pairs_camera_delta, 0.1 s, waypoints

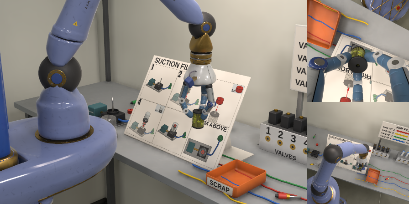R 130 31 1332, -1 95 32, -59 -26 77, 27, tips 0 -21 147, 19 11 146, -18 10 146. Base. Camera 1448, -1 -95 -31

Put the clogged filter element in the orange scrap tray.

position x=+67 y=+62 z=-39 rotation rx=-0.3 ry=+10.7 rz=+3.1 grip=-15 thumb thumb_x=+0 thumb_y=+14 thumb_z=-6 index index_x=-15 index_y=-11 index_z=-8 middle middle_x=+14 middle_y=-11 middle_z=-9 | base forward=+0 left=+0 turn_left=+0.0
